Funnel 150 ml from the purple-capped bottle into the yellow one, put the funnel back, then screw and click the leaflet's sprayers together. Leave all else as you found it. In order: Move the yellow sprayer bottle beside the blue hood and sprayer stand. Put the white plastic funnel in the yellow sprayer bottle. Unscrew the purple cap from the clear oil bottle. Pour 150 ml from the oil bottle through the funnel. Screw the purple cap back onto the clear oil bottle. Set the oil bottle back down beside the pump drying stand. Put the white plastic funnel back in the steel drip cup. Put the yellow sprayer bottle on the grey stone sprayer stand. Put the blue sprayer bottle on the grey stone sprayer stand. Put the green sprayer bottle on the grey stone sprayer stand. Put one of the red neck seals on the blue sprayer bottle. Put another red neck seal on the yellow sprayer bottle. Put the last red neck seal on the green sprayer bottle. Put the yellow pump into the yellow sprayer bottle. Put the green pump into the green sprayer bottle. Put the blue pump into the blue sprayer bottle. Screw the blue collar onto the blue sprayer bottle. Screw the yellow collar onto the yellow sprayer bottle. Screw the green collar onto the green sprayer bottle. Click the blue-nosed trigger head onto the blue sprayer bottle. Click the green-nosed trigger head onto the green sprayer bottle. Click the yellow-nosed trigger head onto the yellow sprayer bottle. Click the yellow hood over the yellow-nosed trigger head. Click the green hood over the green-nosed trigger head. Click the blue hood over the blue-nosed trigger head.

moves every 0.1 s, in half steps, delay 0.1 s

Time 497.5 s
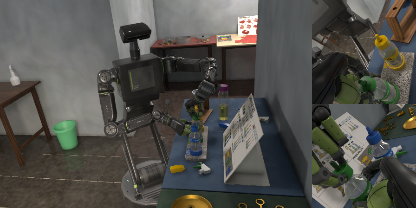C524 R535678566593533514515500401047t515513625i524575626m506575625r490543556l478542551e412683590 L536661566498600501555501416031t515477624i523431625m506431625r490457556l478459551e562608614

Lt500511500i500488500m500488500r500501502l500501501
Rt502525496m500489497 Li500491500m500492500r500502506l501502505
Lt500506500i500495500r500501505l500501504
Lt500501500r500501503l500501503
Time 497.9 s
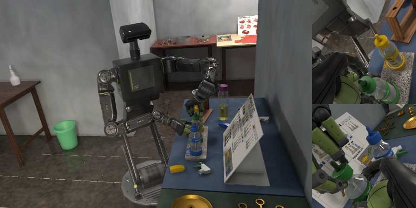C524 R535678566593533514515500401047t515513625i523575625m507575625r490543556l478542551e413683590 L536662566498600501555501416051t515487624i523421625m506421625r490459560l478460554e562608614

Rt501526495 Lt500499500r500502503l500500502
L499498502500498500500r500502503
L499498502499480497500r500501503l501500502
L499500502499454497500
L501500503499426497500r500499502l500500502e539504542
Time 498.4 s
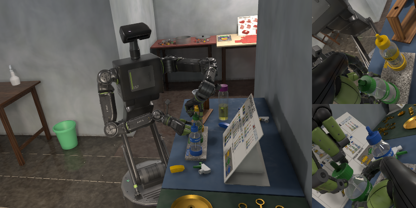C524 R535678566593533514515500401047t515513625i523575625m507575625r490543556l478542551e413683590 L536662566499600501559501420051t515486624i523421625m506421625r490461564l478460557e563609615

L502500501498402499500l500500502e554498563
L499496502497390501500
L499496502499386502500e557492587
L499496502497388501500
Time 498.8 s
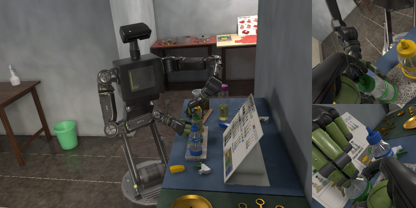C524 R535678566593533514515500401047t515513625i523575625m507575625r490543556l478542551e412683590 L536662566501600501597499474051t515486624i523421625m506421625r490460566l478461559e574609628

L499496502497388501500
L496494502497400501500e527472577
L496494502497412501500e514456558
L497496501498418499500
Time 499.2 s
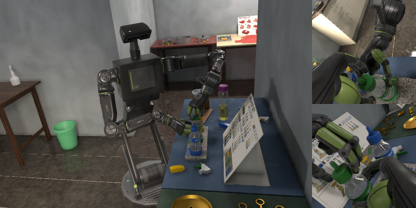C524 R535678567593533514515500401047t515513625i523575625m507575625r490543556l478542551e412683590 L536662567501600501586499552050t515486624i523421625m506421625r490460566l478461559e582605645

L496498502498426499500
L494496501497432501500
L496496502499434502500e497480505
L496498502500432500500e501504496
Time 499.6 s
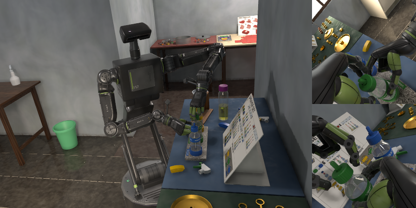C524 R535678567593533514515500401047t515513625i523575625m507575625r490543556l478542551e412683590 L536662567501600501545499589051t515486624i523421625m506421625r490460566l478461559e582596652

L494498501500428500500e501524484
L496496499498424499500
L497496498498412499500
L497496498498402499500
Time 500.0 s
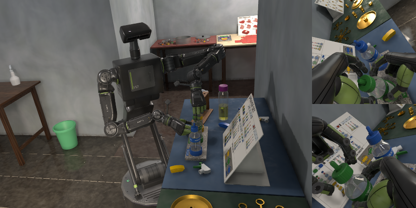C524 R535678567593533514515500401047t515513625i523575625m507575625r490543556l478542551e412683590 L536662567500600502493498600051t515486624i523421625m506421625r490460566l478461559e582598648

L496498499498392499500
L497498501498390499500e445484407
L497500501500388500500
L497498501501386498500e437494415
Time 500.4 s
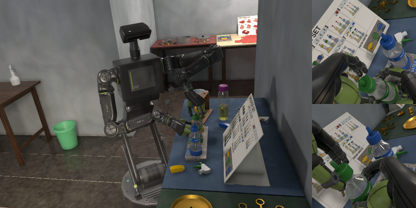C524 R535678566593533514515500401047t515513625i523575625m507575625r490543556l478542551e413683590 L536662567500600500426500567051t515486624i523421625m506421625r490460566l478461559e574595632

L496500502501388498500e428478424
L498500503501388498500e424462438
L499496502501404498500e432462454
L497496501501426498500e449478468
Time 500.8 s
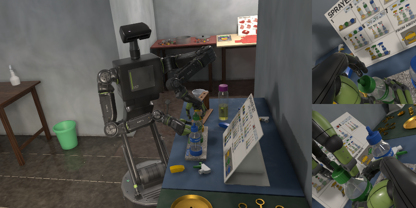C524 R535678566593533514515500401047t515513625i523575625m507575625r490543556l478542551e413683590 L536662567500600500401500489051t515486624i523421625m506421625r490460566l478461559e559591616

L497496501500458500500
L501498503500484500500
hold
L499498502
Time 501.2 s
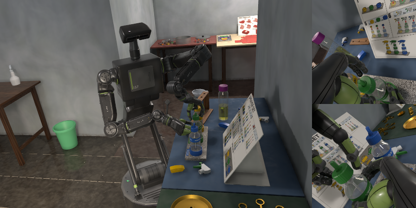C524 R535678566593533514515500401047t515513625i523575625m507575625r490543556l478542551e413683590 L536662566501600501411501455051t515486624i523421625m506421625r490460566l478461559e553588612

Lt500497500i500502500m500502500
Lt500488500i500512500m500512500
L496498502
L496498502t500489500i500511500m500511500
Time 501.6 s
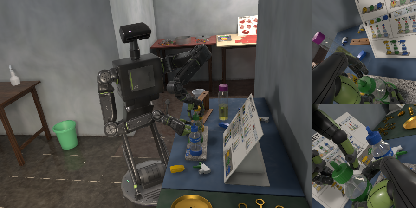C524 R535678566593533514515500401047t515513625i523575625m507575625r490543556l478542551e413683590 L536662566501600501411501455037t515479624i524428625m506428625r490460566l478461559e553588612

Lt501495499i500501499m500501499
Lt502483495i499507498m500507497r500500498l501500498
Lt503470489i498513496m499513494r500500497
Lt503468488i498515496m499515494l501500497
Lt503468488i498518495m499518493r500500497
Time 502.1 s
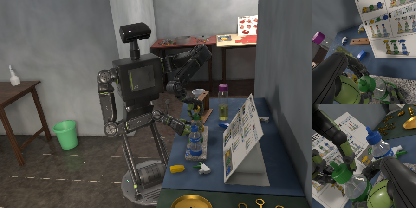C524 R535678566593533514515500401047t515513625i523575625m507575625r490543556l478542551e413683590 L535662566501600501411501455028t515474624i524431625m506431625r490460564l479461558e553588611

Lr500500497l501500498
Ll500500498
L499498502500516500500r500500497l500500498
L499498502500536500500
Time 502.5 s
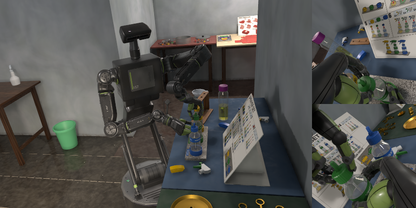C524 R535678567593533514515500401047t515513625i523575625m507575625r490543556l478542551e412683590 L535662566501600501411501455027t515474624i524432625m506432625r490460561l479460555e553588611

L498498503500562500500t502468488i498516495m500516494r500499497l500499498e517480524
L498498503502586501500
L498498503502600501500t502469488i498515495r500499498l500499498
L499498502500602500500t501470489m499515494r500499499e552492558
